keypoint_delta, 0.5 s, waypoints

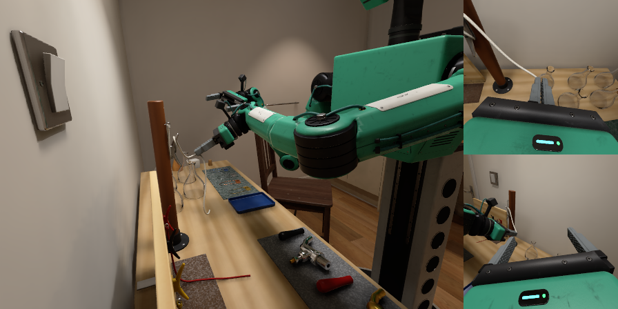R -58 56 978, -69 7 -72, -69 -36 62, 110. L -118 194 749, -86 51 -10, -11 0 99, 3. Camera 420, -1 27 96, 100 4 0

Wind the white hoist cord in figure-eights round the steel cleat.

R500500500500500501500500501 L560574427502502495501502503
